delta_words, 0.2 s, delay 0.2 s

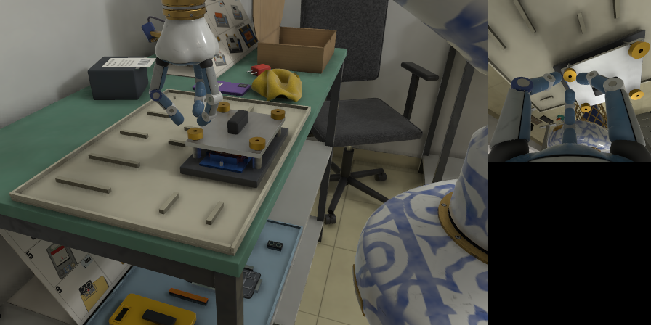R -82 249 576, 1 100 0, 95 -1 30, 26, tips 0 -23 146, 18 10 145, -18 10 145. Base. Camera 1208, 0 51 86, 100 1 0

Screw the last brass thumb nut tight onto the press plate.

R right 0 tipaway 0 open 9t500497501i505503502m495503502 B500500500
